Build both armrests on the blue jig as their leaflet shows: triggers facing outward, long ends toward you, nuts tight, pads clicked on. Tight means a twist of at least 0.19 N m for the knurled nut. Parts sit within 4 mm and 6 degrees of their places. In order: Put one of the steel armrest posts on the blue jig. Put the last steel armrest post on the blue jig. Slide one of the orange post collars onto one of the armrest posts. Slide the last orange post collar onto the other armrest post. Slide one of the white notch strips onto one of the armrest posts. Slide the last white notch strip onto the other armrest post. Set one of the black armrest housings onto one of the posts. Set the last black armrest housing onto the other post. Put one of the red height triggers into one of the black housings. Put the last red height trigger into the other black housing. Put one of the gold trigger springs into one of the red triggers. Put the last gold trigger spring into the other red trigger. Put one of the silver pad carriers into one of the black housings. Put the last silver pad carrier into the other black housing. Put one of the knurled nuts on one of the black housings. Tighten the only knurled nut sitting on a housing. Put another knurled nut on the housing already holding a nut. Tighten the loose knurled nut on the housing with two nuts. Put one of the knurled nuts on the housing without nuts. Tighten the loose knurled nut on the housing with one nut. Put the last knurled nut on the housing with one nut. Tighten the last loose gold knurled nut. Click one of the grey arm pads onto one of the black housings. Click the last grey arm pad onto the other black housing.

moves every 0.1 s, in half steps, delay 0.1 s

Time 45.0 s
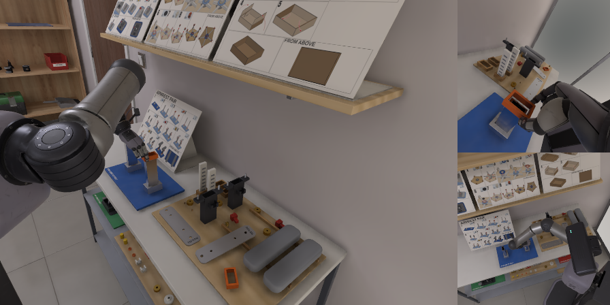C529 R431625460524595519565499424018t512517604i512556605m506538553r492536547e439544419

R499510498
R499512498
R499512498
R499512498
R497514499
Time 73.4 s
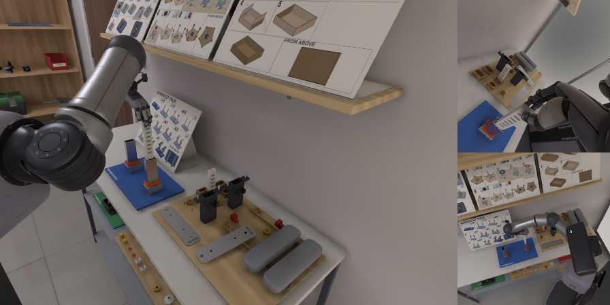C529 R435593463510599508565500424007t512527604i520546605m505547605r492536547e442530412

hold
hold
hold
hold
hold
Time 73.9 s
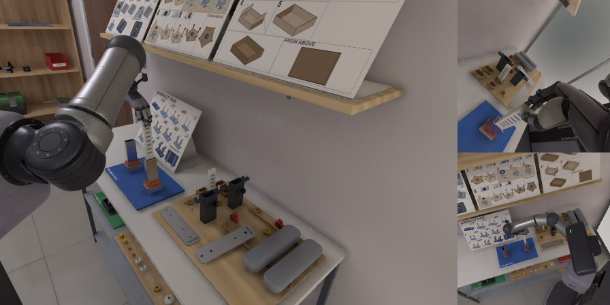C529 R435593463510599508565499424007t512527604i520546605m505547605r492536547e442530412

R499494496500502500500
R499488496
R499486496t501513496i498491496r500501500
R499488496499502498500
hold
R497496499
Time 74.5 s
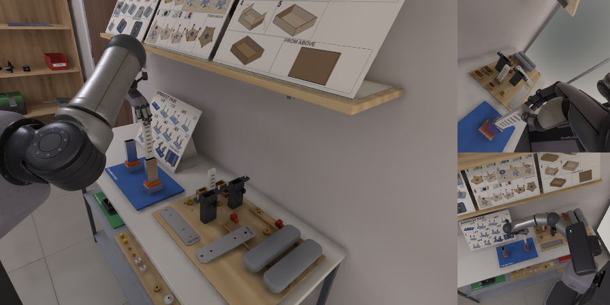C529 R435591463511599508564499423007t512526604i521545605m505547605r492536547e442529412

R497498499500500500500
hold
hold
R499500498501506502500
R499502498499518504500
R502504499500522506500
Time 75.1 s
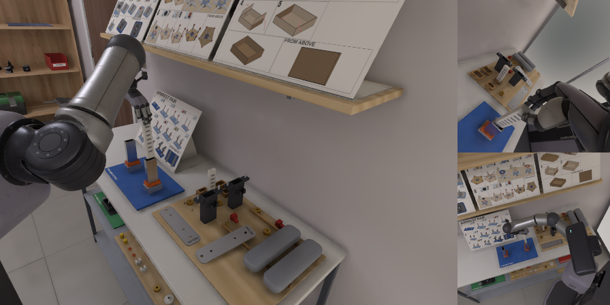C529 R435591463510599507563499422007t512526604i521545605m505547605r492537547e442530412

R502504499499518504500
R499504498t503514496i497493497m500493496
R499506496
R497506497
R497508499
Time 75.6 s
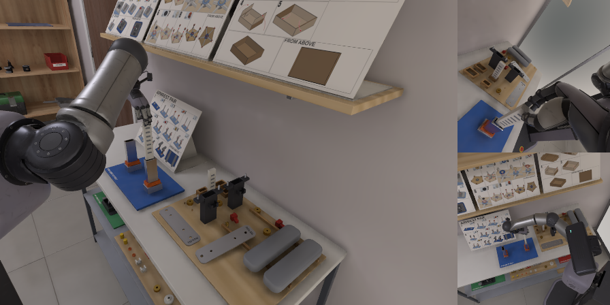C529 R435592463509599506555500417007t512526604i519545605m505546604r492537547e443531413

R497510499
R499512498
R499498498i499493498m500495498
R500496500
hold
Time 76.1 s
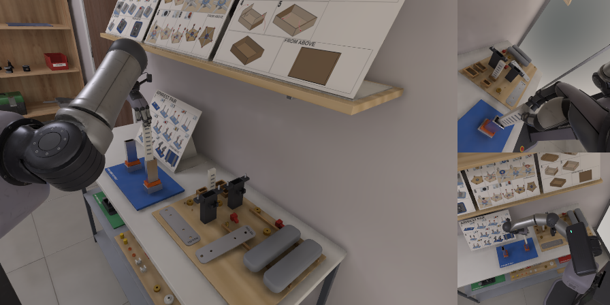C529 R435593463509599506555500417007t513526604i519545605m505546604r492537547e443532413

hold
hold
hold
R497494497506494498500
R497488497510490499500
R497486497510490499500
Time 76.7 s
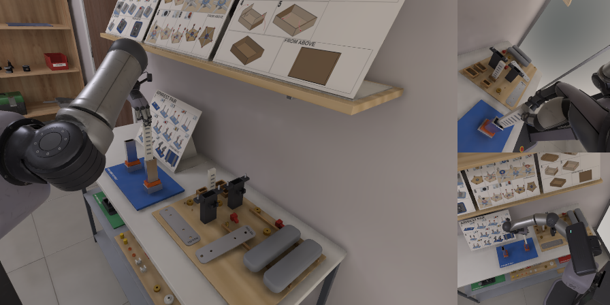C529 R435592463509599507557501418007t513526604i520546606m506546605r492537547e443530412

hold
hold
hold
R499498498
hold
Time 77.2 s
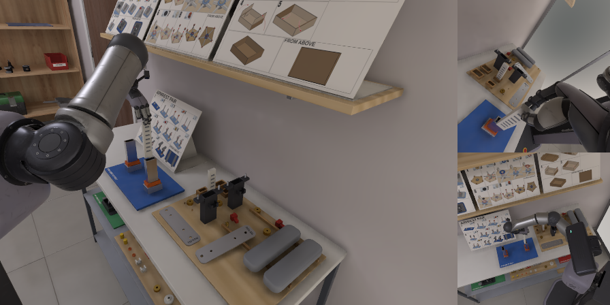C529 R435591463509599511559504420007t513526604i520546606m506546605r492537547e444529411

hold
hold
R497498499498496494500
R497498499497492491500
hold
hold
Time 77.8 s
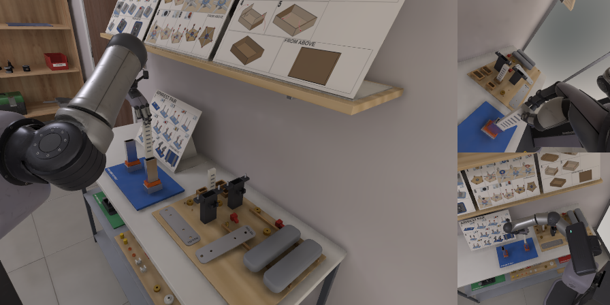C529 R435591463512599510562501421007t513526604i520546606m506546605r492537547e443529411

hold
hold
R499500498499500498500
R497502499
R496504499499500498500
R496504499499500498500
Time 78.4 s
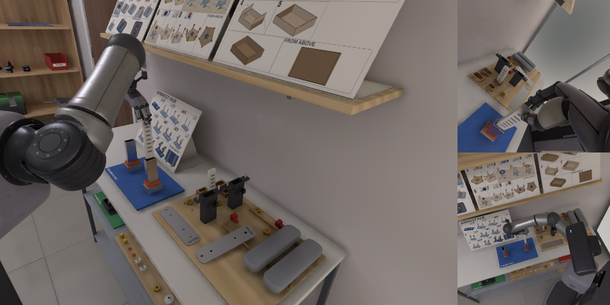C529 R435591463513599510562500422007t513526604i520546606m506546605r492537547e442529412

R497504499
R499504498
R499506498
R499508498t501515496i498492497
R497510499
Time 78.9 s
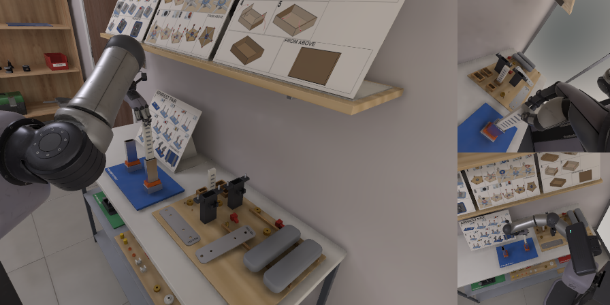C529 R435593463514599509562499422007t513526604i520546606m506546605r492537547e442530412

R497510499
R497510499
R499510498
R499510498
hold
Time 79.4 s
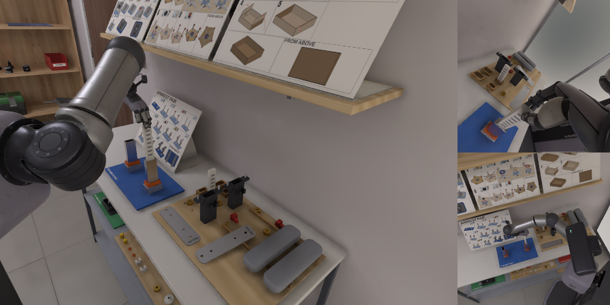C529 R435595463514599510562499422007t512526605i519546606m506547605r492537547e442531413

hold
hold
hold
R497520497
R499544496
R499572498
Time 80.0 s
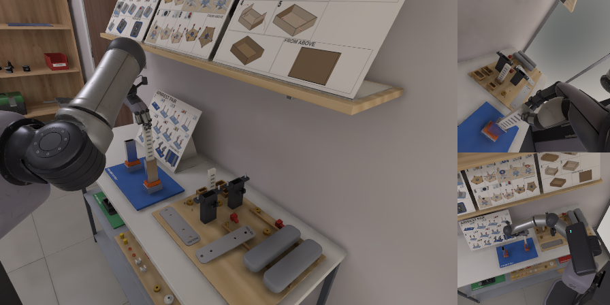C529 R435598463514599509562499422007t512526605i519546606m506547605r492537547e442532413

R499586498500498500500
R499596498
R499598496503498501500
R499590496
R499578496
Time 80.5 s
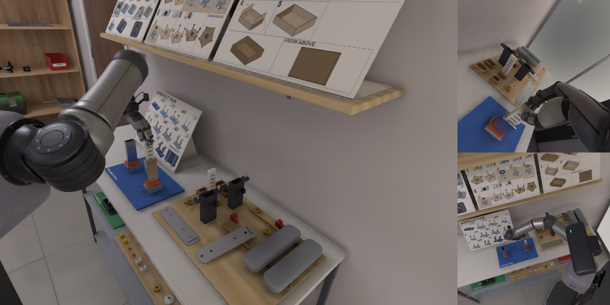C529 R435615463513599510563499422007t512526605i519546606m506547605r492537547e442541417

R499560498
R499542498
R499524498
hold
hold
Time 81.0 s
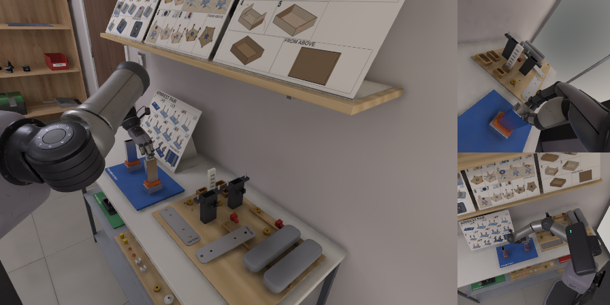C529 R435625463513599510563500422007t512526605i519546606m506547605r492537547e441546419

hold
hold
Rt500507498i500496499m500497499
R497496499t501500500i500499500m500499500
Rt500498500i500501500m500501500
R497492499t500497500i500503500m500503500
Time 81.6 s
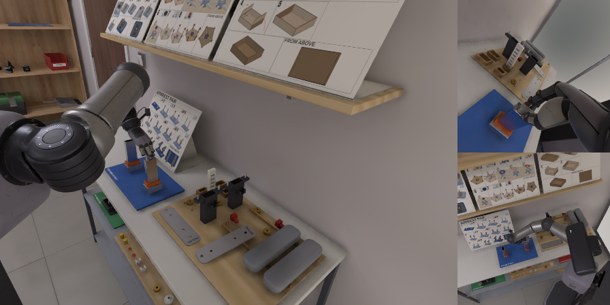C529 R435625463513599511563500422010t513524605i520547606m506547605r492537547e441546419

R499476498t500497500i500504500m500504500
R505462496t500494500i499511500m500509500r500499502
R530460490t500491500i499514500m500513500r500499504
R563466481500498500500t500494500i500512499r500499504
R606474471i501506499r500499505e570456469
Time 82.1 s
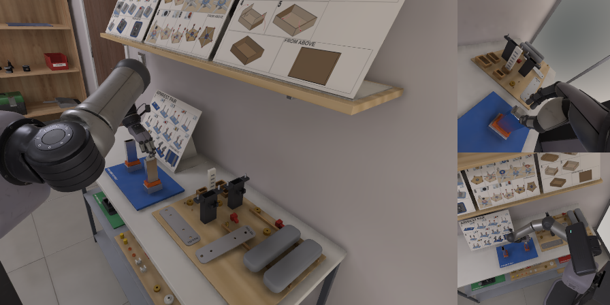C529 R437621462513599511563500422029t512517605i519559606m506559605r492536550e445541417

R640480464498498501500m499502500r500499504
R663486457497496503500r500499503
R672490454r500499502
R674496453
R670500454498498501500
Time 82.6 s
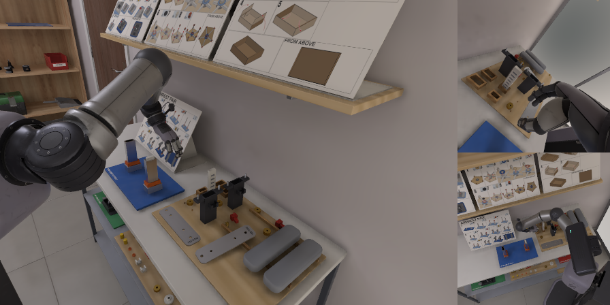C529 R466617455511599510565500424034t512515605i520563605m505562605r492534555e464535407

R649504459
R622510466
R577518479
R541524489
R515522495
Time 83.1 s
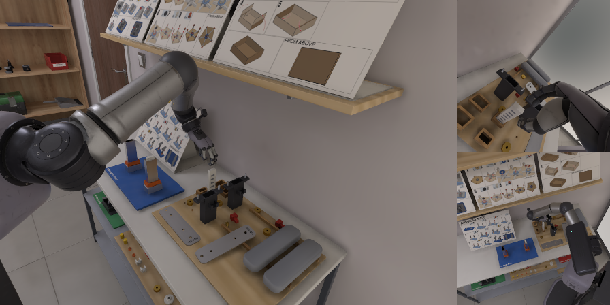C529 R492620449511599509565500424034t512515605i520563605m505562605r492534555e475536400

hold
hold
hold
hold
R497500499
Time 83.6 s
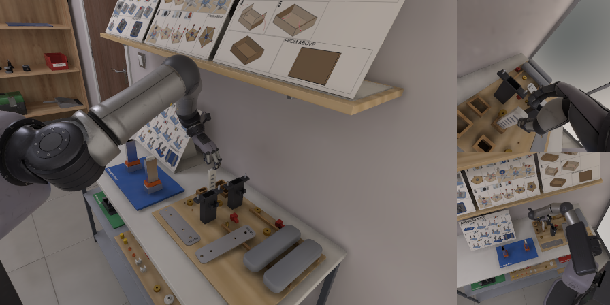C529 R493622448511599509565500424034t512515605i520563605m505562605r492534555e475537400

hold
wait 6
R497506499500502500500t500506500i500495500m500495500
R497516497500506500500
R497526497t500506500i500495500m500495500
R497530499t500506500i500495500m500495500
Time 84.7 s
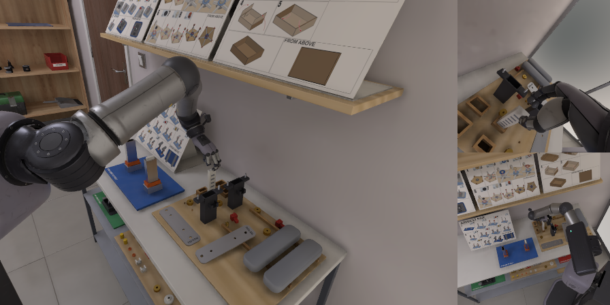C529 R493624448511599509564500423024t512521605i520558605m505558605r492534555e475538401

R497526499t500505500i500495500m500495500
R498520501t500505500i500495500m500495500
Rt500505500i500495500m500494500
Rt500506500i500495500m500494500
Rt500506500i500495500m500494500
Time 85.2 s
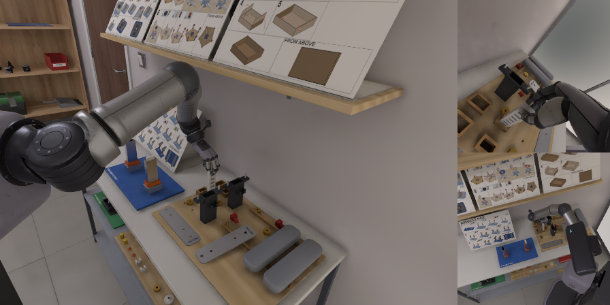C529 R493628448511599509563500423010t512528605i520551605m505550606r492534555e475541403

Rt500501499i500494500m500500499
Rt501507498i499498499m500497498
Rt501513495i498496498m500495497r500500498
Rt502518494i498495497m500492497
Ri499494497r500500497
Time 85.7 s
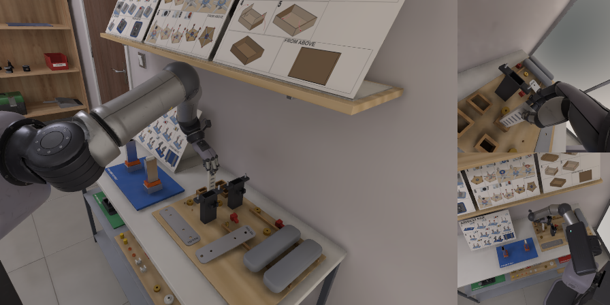C529 R493628449511599509563500423008t513529605i520549605m505549605r492534554e475541403

Rt502515495
Ri499493498r500500498
R497494499r500500498
R497476499
R497454499r500500498
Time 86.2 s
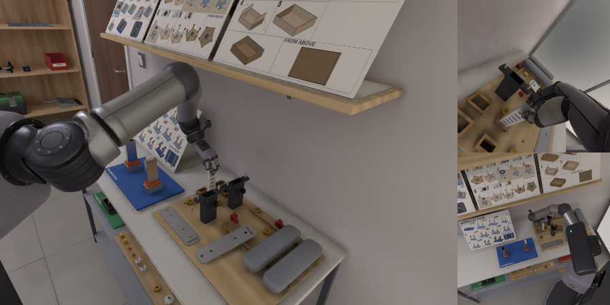C529 R493627449511599509563500423007t513529605i520549605m506549606r492534551e475541403

R497438497
R497434497r500501498
R499450496
R499470498
Rr500501499
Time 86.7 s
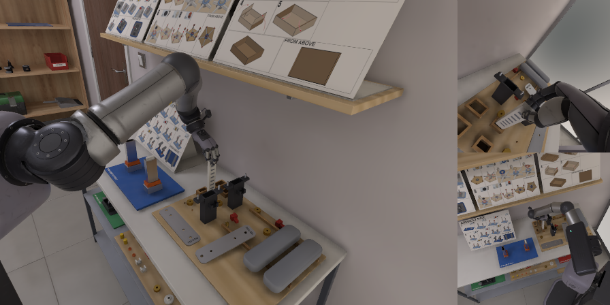C529 R493618448511599509563500423007t513529605i520549605m506549606r492535548e475535399

hold
hold
hold
B502503500
B509510500
R494498502500500500500 B518521500
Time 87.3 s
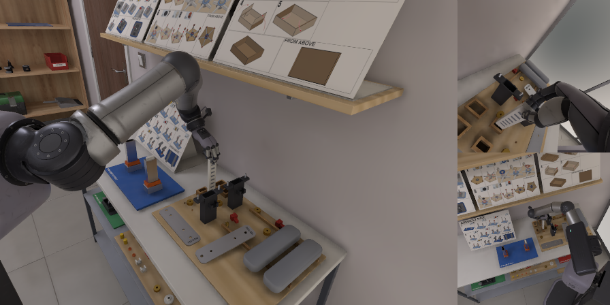C529 R493617449511599509563500423007t513529605i520549605m506549606r492535548e474535401

B527531500
B533539499
B537544499
B538545500
B537543500
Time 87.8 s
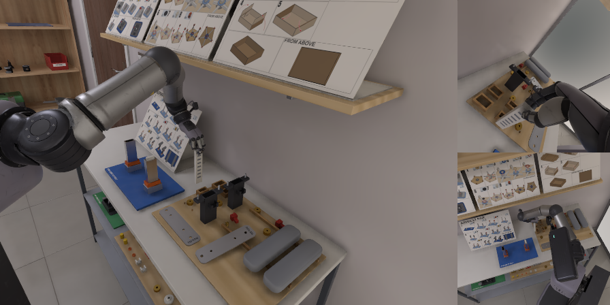C529 R475617468511599509563500422007t513529605i520549605m506549606r492535548e456535421

B533538500
R501498496 B526530500
B518520500
B508510499
hold
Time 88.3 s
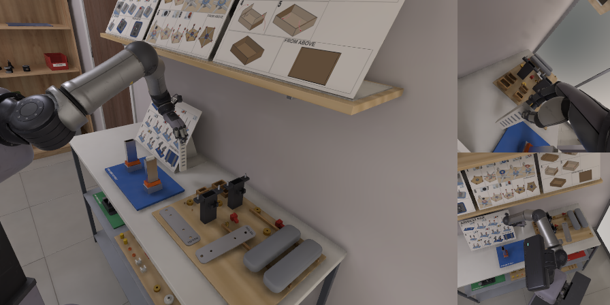C529 R460617485511599509563499422007t513529605i520549605m506549606r492535548e444535435

hold
hold
hold
hold
hold
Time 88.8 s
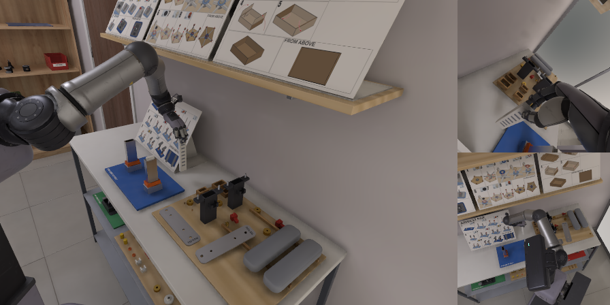C529 R461617484511599509563500422007t513529605i520549605m506549606r492535548e444535435

hold
R476486504
R449472512
R413452522
R385436527
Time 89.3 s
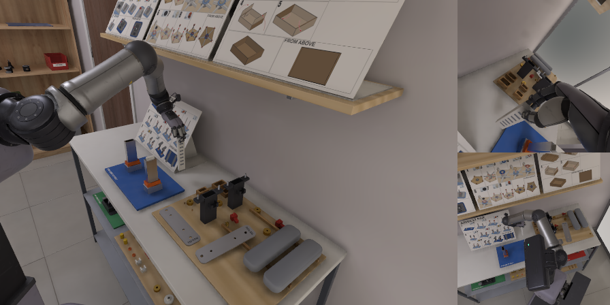C529 R457615485511599509563500422007t513529605i520549605m506549606r492535548e441533436

R364424534500498500500
R352418536
R346416538
R344416539500498500500
R348420537
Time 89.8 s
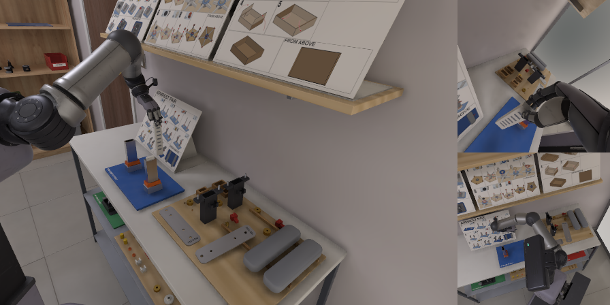C529 R430600493511599509564500423007t513529605i520549605m506549606r492535548e426528442

R356426535500498500500
R377444528
R406466521498498501500
R441494511
R470512504
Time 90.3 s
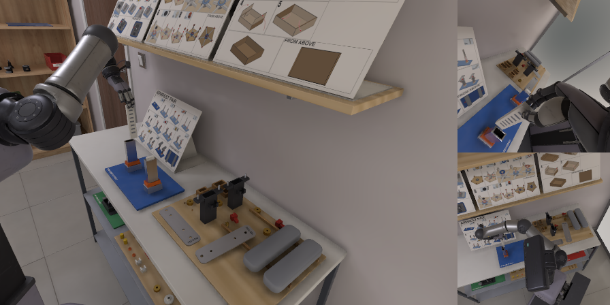C529 R406589499511599509565499424007t513529605i520549605m506549606r492535548e411528447

R487516500
R496512499
hold
hold
hold
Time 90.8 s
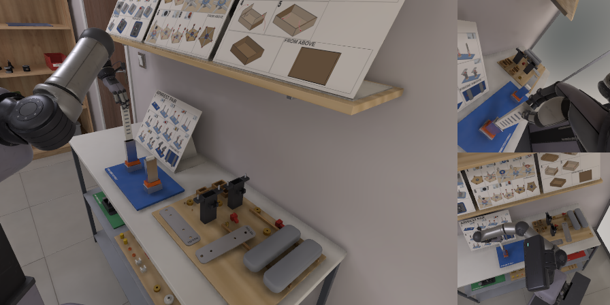C529 R404591500511599508565499424007t513529605i520549605m506549606r492535548e410530448

hold
hold
Rt500514495m499492496r500501499
R501498497
hold
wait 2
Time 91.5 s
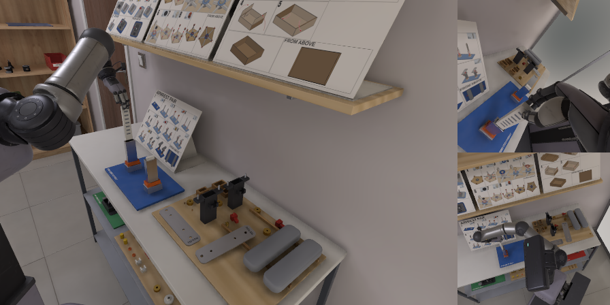C529 R404591500511599508565499424007t512529605i520549605m505549605r492536547e411530448

hold
R497498497499498498500
R497500499499496496500
R497502499
hold
R497504499499498498500
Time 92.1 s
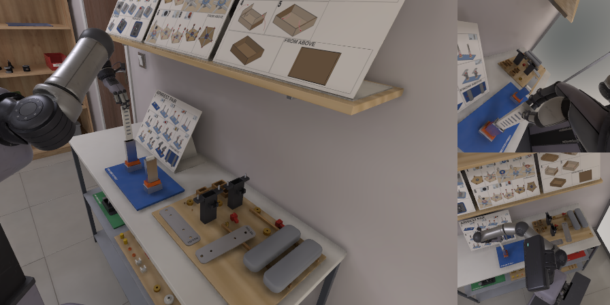C529 R404592500512599508566498425007t512529605i520549605m505549605r492536547e410530448

R497504499
R497506499
R497508499
R499510498
R499510496
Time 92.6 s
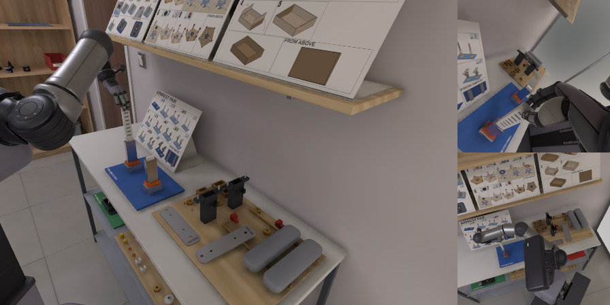C529 R404593500513599508566497425007t512529605i520549605m505549605r492536547e410530448

R499512496
R499512498
hold
R497504499
hold
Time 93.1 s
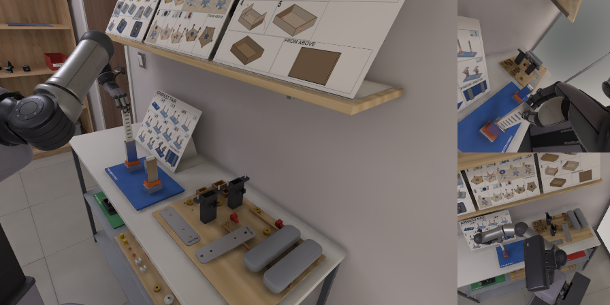C529 R404596500513599508566497425007t512529605i520549605m505549605r492536547e410531449

hold
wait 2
R499522498
R499546498
R499572498
R499588498
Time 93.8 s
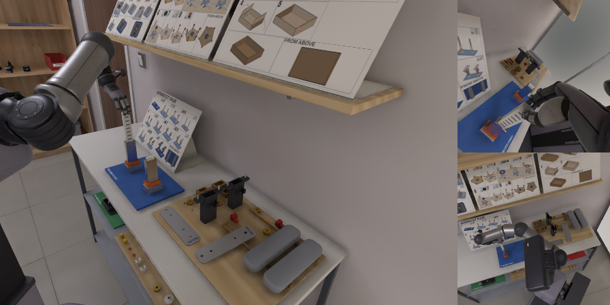C529 R404601500513599508567497425007t512529605i520549605m505549605r492536547e410534450

R497596499
R497598499
R497590499
R499578496e492540513
R499560496e490530509
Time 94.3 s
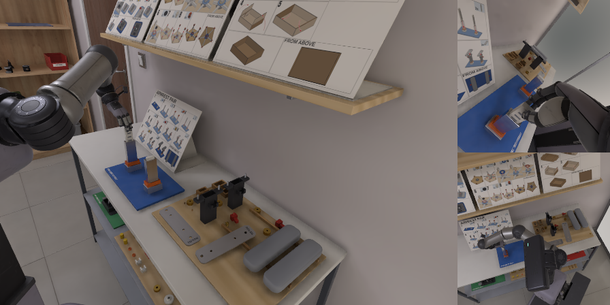C529 R404618500513599508566497425007t512529605i520549605m505549605r492536547e409544454

R499542498
R497524499
hold
hold
hold
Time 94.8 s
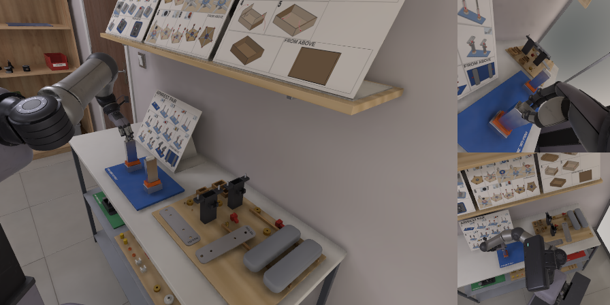C529 R404626500513599508566497425007t512529605i520549605m505549605r492536547e408547455

R499498498t501511497i499495498m500495498
R499496498t500504499i500498499m500498499
Rt500499500i500501500m500501500
R499492498t500498500i500502500m500502500
R499478498t500497500i500503500m500503500
